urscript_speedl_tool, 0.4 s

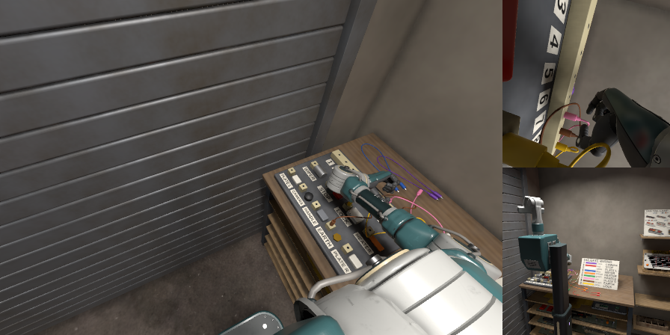R 481 643 371, 75 41 -52, 59 -4 81, 12, tips 18 28 106, 18 66 108, 6 44 74, -10 40 66, -21 39 59. Base. Head -25 52. Camera 1592, 0 79 62, 100 0 0

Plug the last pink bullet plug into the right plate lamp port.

speedl(in_tool([-0.128, 0.006, -0.082, 0.47, 0.75, 0.28]), a=5)
rq_move(223)
set_thumb([0.000, 0.000, 0.000])
set_index([0.000, 0.000, 0.000])
set_middle([0.000, 0.000, 0.000])
set_ring([0.000, 0.000, 0.000])
set_little([0.000, 0.000, 0.000])
set_base([0.000, 0.000, 0.000])
set_head([0.00, 0.00])
